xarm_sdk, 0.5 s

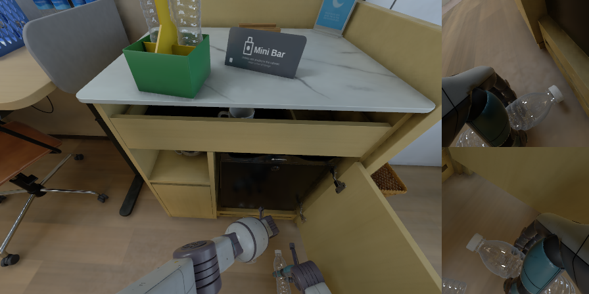R 373 -276 133, 1 50 -87, 0 -87 -50, 47, tips 20 22 153, 30 89 154, 6 89 154. L 543 -124 34, 4 -17 -98, 20 -97 17, 47, tips 22 -23 153, 30 -91 154, 6 -90 154. Base. Head 3 49. Camera 295 4 1100, 66 3 -75, 5 -100 0
right.set_servo_cartesian([372.7, -275.9, 133.4, -150.1, -0.3, -0.1])
right.set_gripper_position(334)
right.move_thumb(20.3, 21.9, 153.1)
right.move_index(29.6, 89.2, 154.3)
right.move_middle(6.0, 88.8, 154.1)
left.set_servo_cartesian([543.0, -124.3, 34.0, 170.0, -0.1, 11.5])
left.set_gripper_position(336)
left.move_thumb(21.7, -23.2, 153.0)
left.move_index(29.9, -91.2, 154.2)
left.move_middle(6.1, -90.0, 154.4)
base.move(0.0, 0.0, 0.0)
head.move(3.0, 48.6)

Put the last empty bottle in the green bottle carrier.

right.set_servo_cartesian([372.7, -275.9, 133.5, -150.1, -0.3, -0.1])
right.set_gripper_position(230)
right.move_thumb(22.2, 39.5, 150.2)
right.move_index(29.5, 76.7, 151.6)
right.move_middle(6.1, 83.1, 152.4)
left.set_servo_cartesian([543.5, -109.7, 99.7, 169.6, -0.1, 7.4])
left.set_gripper_position(229)
left.move_thumb(22.8, -40.2, 150.3)
left.move_index(29.8, -80.2, 152.2)
left.move_middle(6.2, -83.3, 152.8)
base.move(-0.1, 0.0, 0.0)
